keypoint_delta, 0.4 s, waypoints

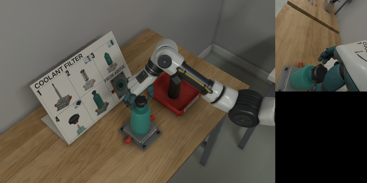R 11 870 654, 0 100 1, -88 0 -48, 61, tips 14 6 124, 24 81 125, 7 82 125, -10 40 66, -21 39 59. Base. Camera 1945, 0 78 63, 100 0 0

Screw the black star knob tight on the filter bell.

R501500509496500497507501502t501506500i500500500r500500499l500500500
